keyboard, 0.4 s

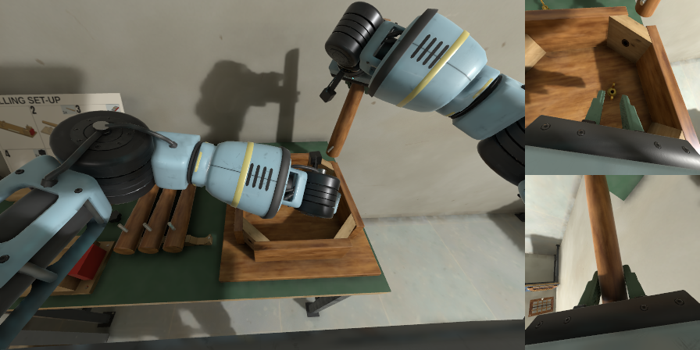R 265 219 517, 51 65 56, -74 0 68, 37. L 136 438 305, 20 82 54, 93 1 -36, 28. Base. Camera 521, 0 75 66, 100 0 0

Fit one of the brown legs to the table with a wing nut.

R> x10 L> d5 f27 w7
